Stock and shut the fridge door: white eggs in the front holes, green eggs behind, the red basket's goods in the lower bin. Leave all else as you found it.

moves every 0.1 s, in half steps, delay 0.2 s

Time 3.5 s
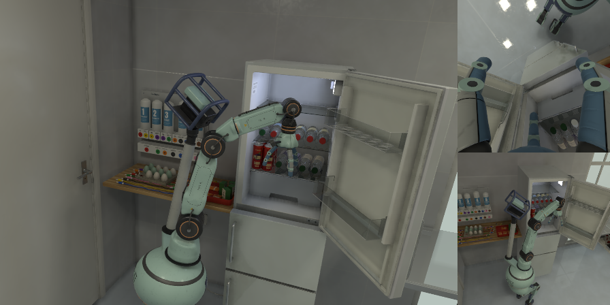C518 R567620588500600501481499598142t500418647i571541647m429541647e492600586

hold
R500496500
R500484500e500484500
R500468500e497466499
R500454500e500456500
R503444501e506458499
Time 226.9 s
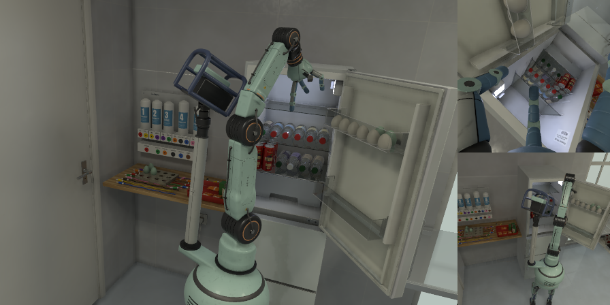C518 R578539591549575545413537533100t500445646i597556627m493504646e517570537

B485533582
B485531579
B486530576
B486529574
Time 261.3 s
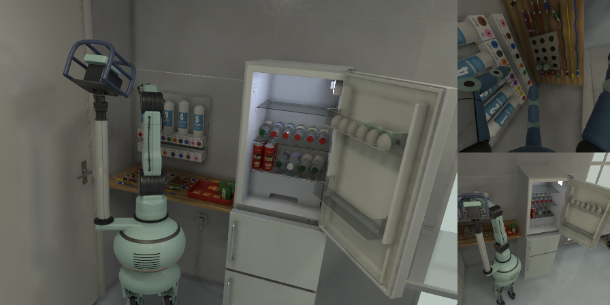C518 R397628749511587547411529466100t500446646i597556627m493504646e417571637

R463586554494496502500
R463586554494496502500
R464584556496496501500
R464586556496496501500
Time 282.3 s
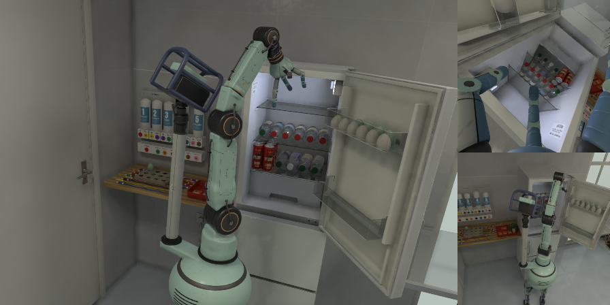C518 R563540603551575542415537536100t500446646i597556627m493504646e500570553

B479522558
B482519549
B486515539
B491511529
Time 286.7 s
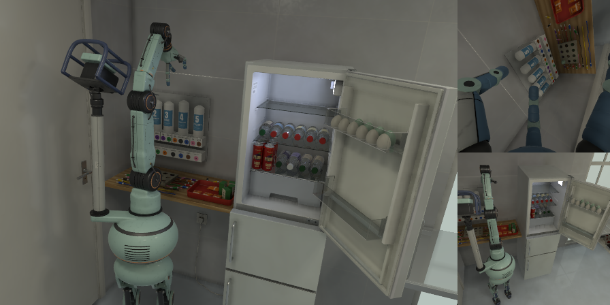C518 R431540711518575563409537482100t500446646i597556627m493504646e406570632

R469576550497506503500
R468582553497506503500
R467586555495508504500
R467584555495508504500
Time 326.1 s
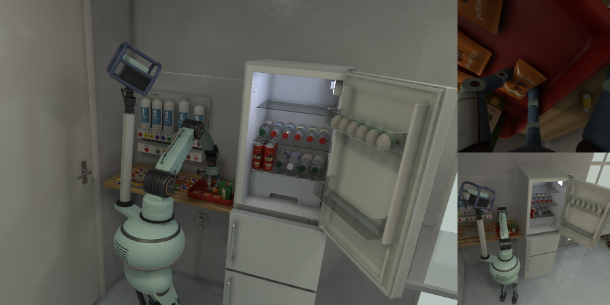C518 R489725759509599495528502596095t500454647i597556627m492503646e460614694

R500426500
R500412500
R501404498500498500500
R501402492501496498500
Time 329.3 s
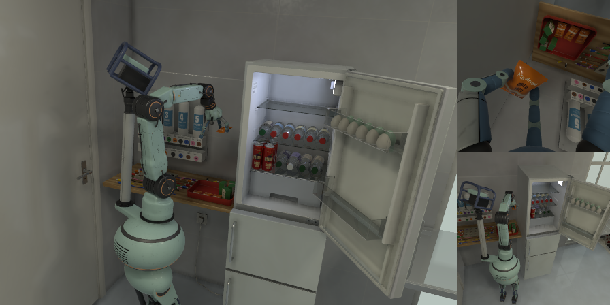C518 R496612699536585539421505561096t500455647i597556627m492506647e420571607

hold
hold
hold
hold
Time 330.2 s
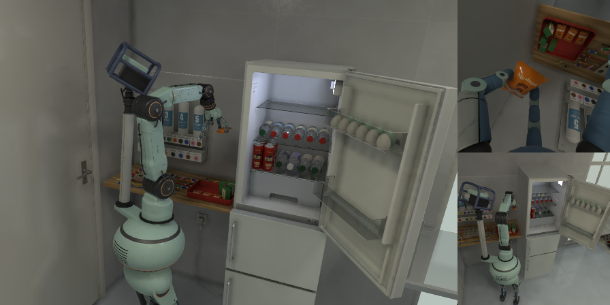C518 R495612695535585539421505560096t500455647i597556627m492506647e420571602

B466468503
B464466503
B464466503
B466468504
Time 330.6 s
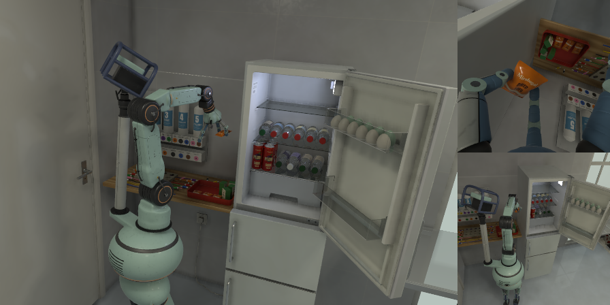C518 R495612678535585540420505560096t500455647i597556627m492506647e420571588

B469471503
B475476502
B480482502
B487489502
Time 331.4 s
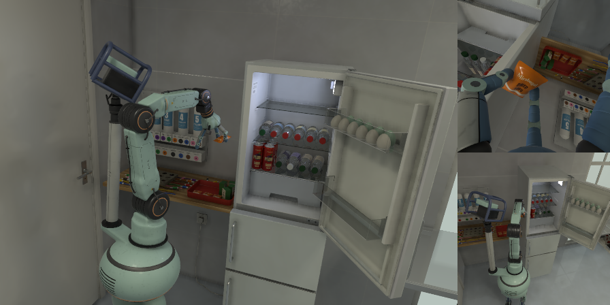C518 R494612651535585540419505559096t500455647i597556627m492506647e421571559

B502495493
B502494492
B502493490
B503492488
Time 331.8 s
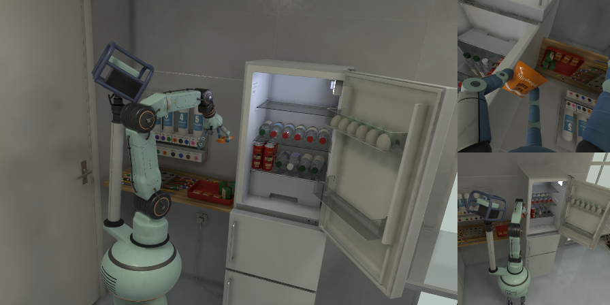C518 R497612651535585540420505560096t500455647i597556627m492506647e422571559

B503491487
B504490486
B504490486
B504490486
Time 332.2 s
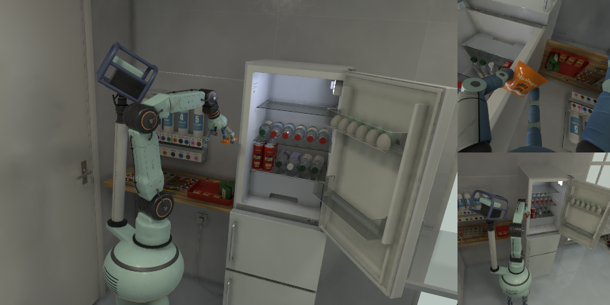C518 R503612647537585538422505563096t500455647i597556627m492506647e425571558

B504491486
B504491486
B504491486
B503491487
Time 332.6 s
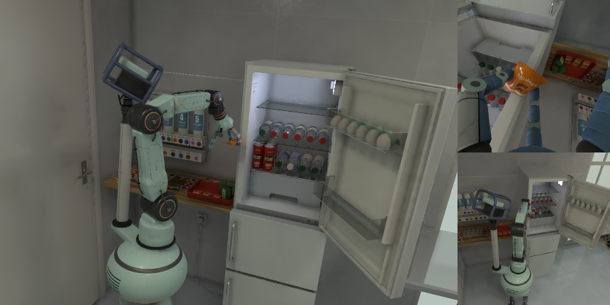C518 R511612642538585537425505566096t500455647i597556627m492506647e428571557

B503492489
B503494490
B502495491
B502496493
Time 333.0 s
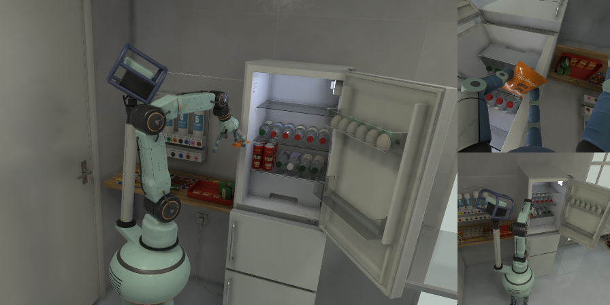C518 R517612638540585535428505569096t500455647i597556627m492506647e431571555

B501497496
B501498498
B501498498
B502495493
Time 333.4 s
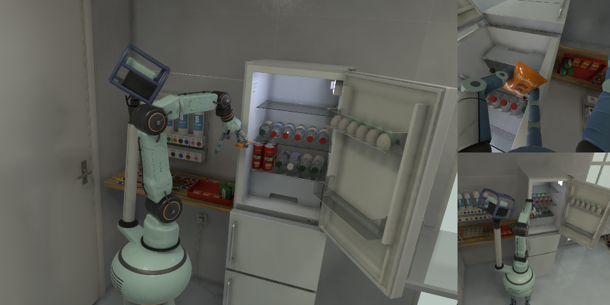C518 R520612636540585535429505570096t500455647i597556627m492506647e433571555

B504489484
B507483474
B509477466
B511472459
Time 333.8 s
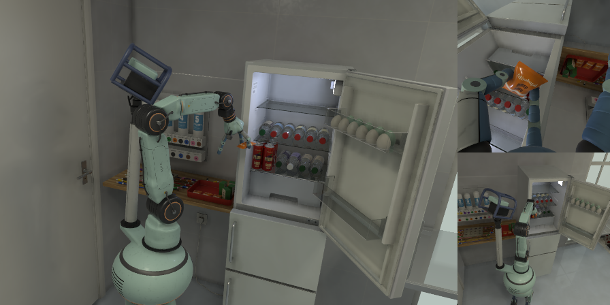C518 R524612632542585533431505573096t500455647i597556627m492506647e435571554

B512468453
B513466449
B513465448
B513464447
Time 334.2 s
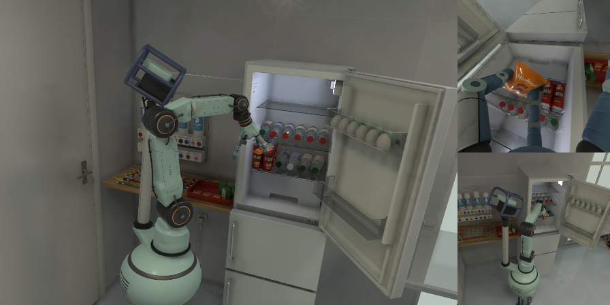C518 R544612615545585528441505581096t500455647i597556627m492506647e444571549

B512465449
B512468453
B511471458
B509476465
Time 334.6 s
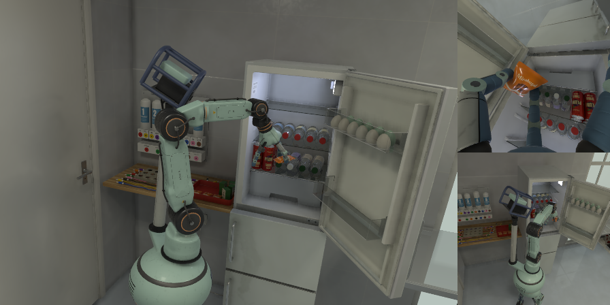C518 R566612587549585520456505590096t500455647i597556627m492506647e457571539

B507482472
B505488481
B502494491
hold
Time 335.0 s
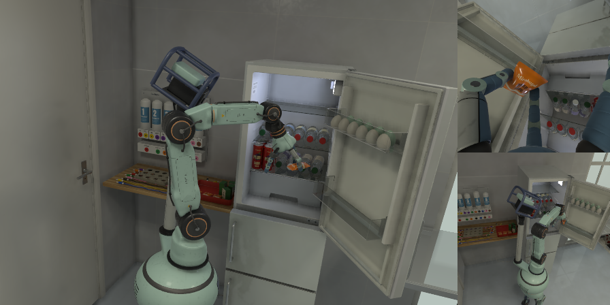C518 R575612573551585516463505593096t500455647i597556627m492506647e461571535

hold
hold
hold
hold
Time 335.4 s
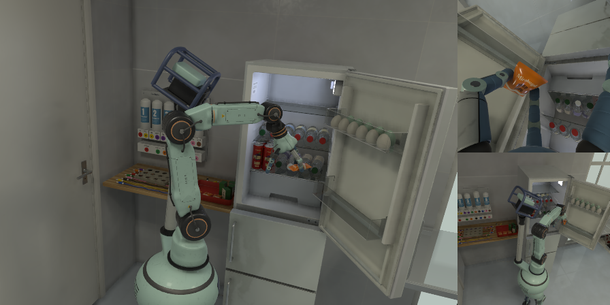C518 R575612572551585515464505593096t500455647i597556627m492506647e462571533

hold
hold
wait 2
R526502510500500502500
R550506518499500504500
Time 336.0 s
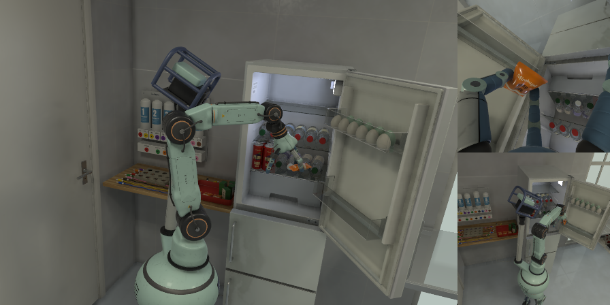C518 R575612572551585515464505593096t500455647i597556627m492506647e462571533

R565510523
R567508525499502504500
R565506523499502504500
R565508523499500504500
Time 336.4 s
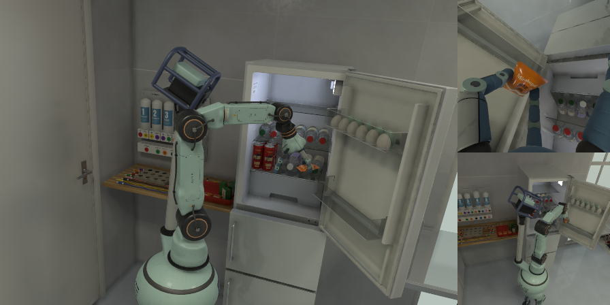C518 R585613576549586514464505593096t500455647i597556627m492506647e472570537

R567508525499500504500
R567508525498500502500
R567508525498500502500
R565508523499502504500
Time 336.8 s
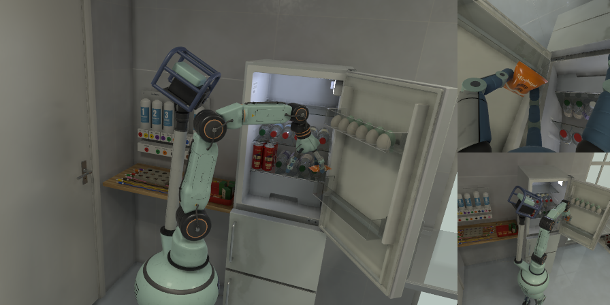C518 R601615582545589512465505593096t500455647i597556627m492506647e493571544

R560516520
R552528518498500502500
R533546513
R515562507500500502500
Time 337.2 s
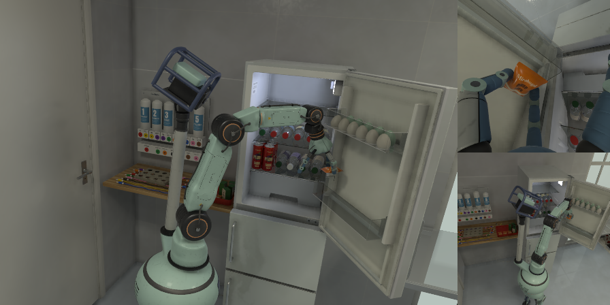C518 R613618586542590511465505594096t500455647i597556627m492506647e504574549

R509568503501500504500
R508568501499500506500
R506566501497500509500
R504562499497500509500
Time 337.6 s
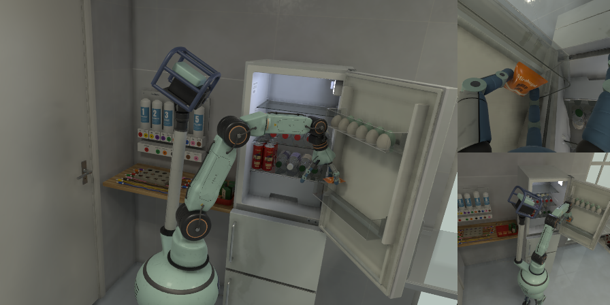C518 R617633587539591511465504594096t500455647i597556627m492506647e511577551

R502550500497500509500
R500538500497500509500
R498530500497500507500
R499524504497500505500m503499499
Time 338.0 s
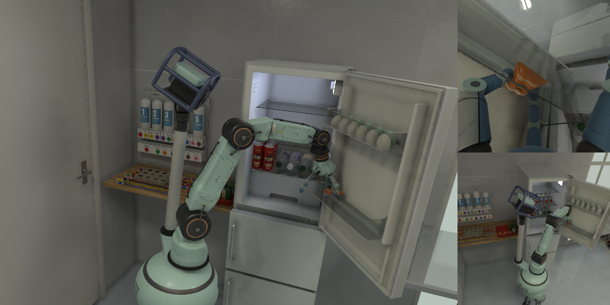C518 R618644587533594509465503594095t500454647i597556627m492504647e516579552

R499520506499500504500
R499518504499498504500
Rm502499499
R501510504
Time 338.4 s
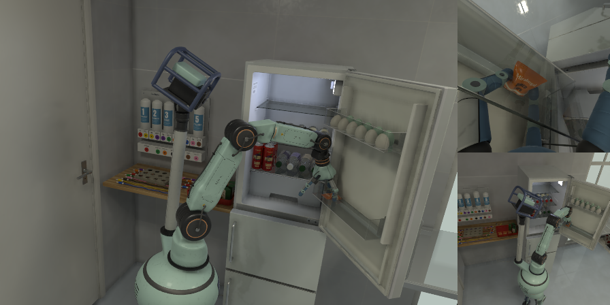C518 R618647587531595509465503594095t500454647i597556627m493504647e517579553

hold
hold
hold
hold
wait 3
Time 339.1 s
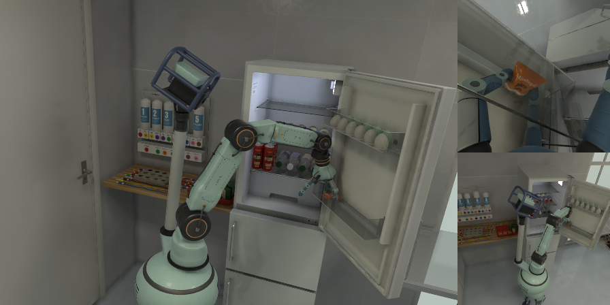C518 R617647587530595508465503594095t500454647i597556627m493504647e517579553

hold
hold
hold
hold
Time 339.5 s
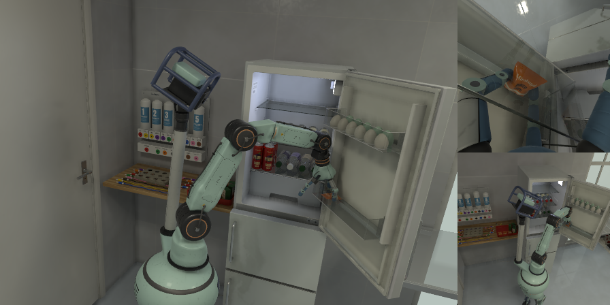C518 R617647587530595508465503594095t500454647i597556627m493504647e517579553

hold
hold
hold
hold
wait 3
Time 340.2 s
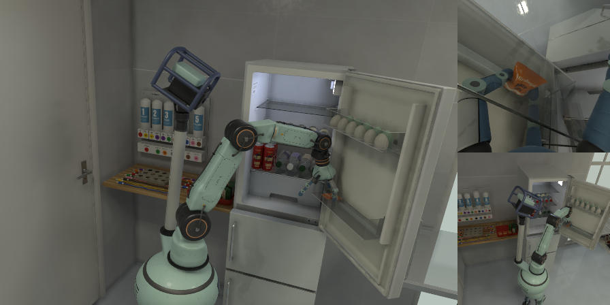C518 R617647587530595508465503594095t500454647i597556627m493504647e517579553

hold
hold
hold
hold
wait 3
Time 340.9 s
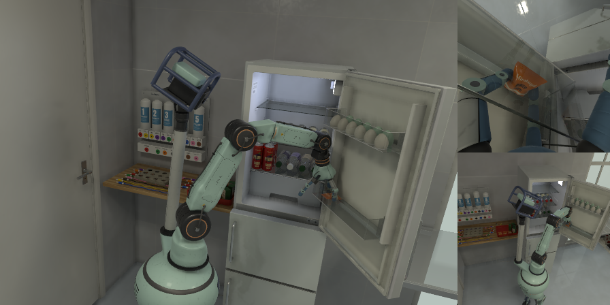C518 R617647587530595508465503594095t500454647i597556627m493504647e517579553

hold
hold
hold
hold
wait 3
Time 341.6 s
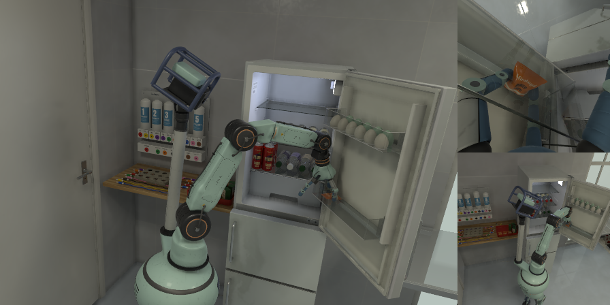C518 R617647587530595508465503594095t500454647i597556627m493504647e517579553

hold
hold
hold
hold
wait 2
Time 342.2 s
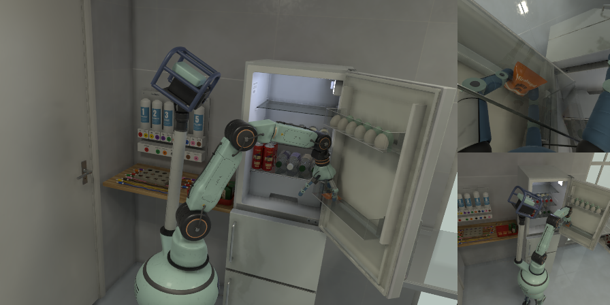C518 R617647587530595508465503594095t500454647i597556627m493504647e517579553

hold
hold
hold
hold
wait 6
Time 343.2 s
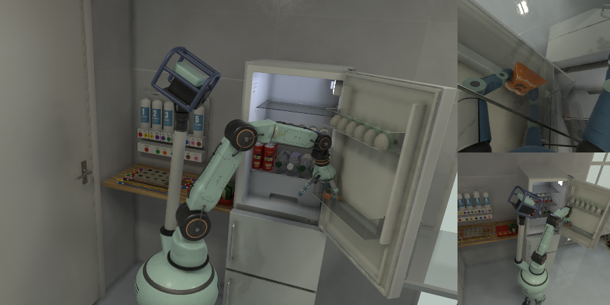C518 R617647587530595508465503594095t500454647i597556627m493504647e517579553

hold
hold
hold
hold
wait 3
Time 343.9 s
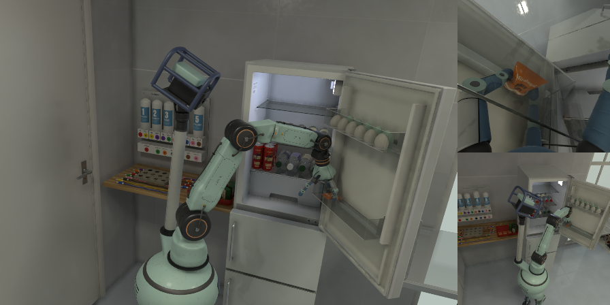C518 R617647587530595508465503594095t500454647i597556627m493504647e517579553

hold
hold
hold
hold
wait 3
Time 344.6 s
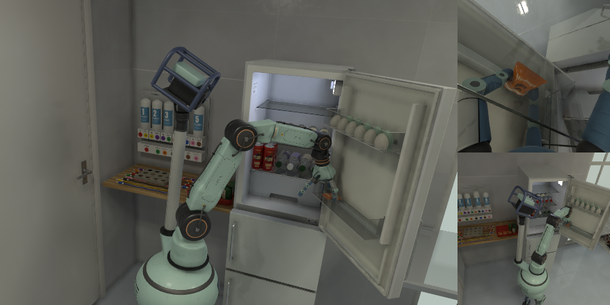C518 R617647587530595508465503594095t500454647i597556627m493504647e517579553

hold
hold
hold
hold
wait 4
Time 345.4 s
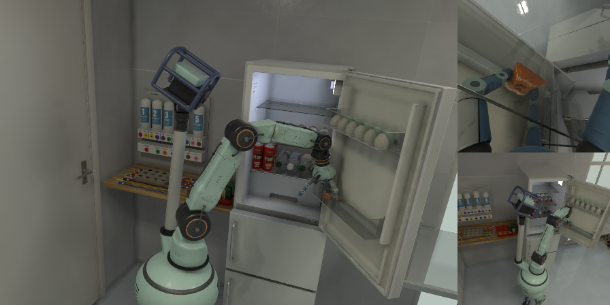C518 R617647587530595508465503594095t500454647i597556627m493504647e517579553

hold
hold
Rt500493500m497502500
Rt500488500
Rt500488500
